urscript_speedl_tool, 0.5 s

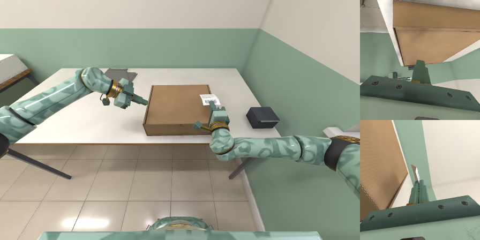R 141 356 404, -2 -1 100, -2 -100 -1, 0. L -164 365 428, 67 70 25, -3 -31 95, 0. Base. Head 0 49. Camera 566, 0 75 66, 100 0 0

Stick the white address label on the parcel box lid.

speedl(in_tool([0.179, 0.003, 0.024, 0.00, 0.00, 0.00]), a=5) # right
rq_move(255) # right
speedl(in_tool([-0.049, 0.099, 0.089, -0.06, 0.21, 0.06]), a=5) # left
rq_move(254) # left
set_base([0.000, 0.000, 0.000])
set_head([0.00, 0.00])
